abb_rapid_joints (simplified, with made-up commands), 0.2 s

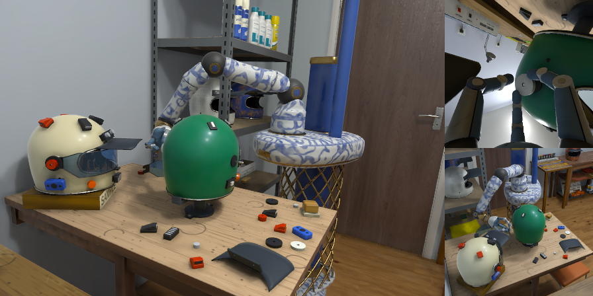R joints 23 69 -22 83 -87 -99 -52, 592 -97 195, 48 86 -19, -85 50 16, 32, tips 0 -18 143, 25 10 146, -25 10 146. Torso joints 589. Base. Camera 1078 852 429, -61 -77 -21, -79 61 5
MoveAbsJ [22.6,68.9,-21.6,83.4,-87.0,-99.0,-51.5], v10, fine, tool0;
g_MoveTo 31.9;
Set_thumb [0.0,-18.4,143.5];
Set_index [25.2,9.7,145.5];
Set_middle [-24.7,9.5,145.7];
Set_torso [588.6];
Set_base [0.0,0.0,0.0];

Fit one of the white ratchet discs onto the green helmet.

MoveAbsJ [22.5,68.7,-21.5,83.9,-87.0,-98.9,-51.8], v10, fine, tool0;
g_MoveTo 17.2;
Set_thumb [0.0,-18.1,142.7];
Set_index [13.7,7.6,141.8];
Set_middle [-13.0,7.5,141.8];
Set_base [0.1,-0.2,0.0];
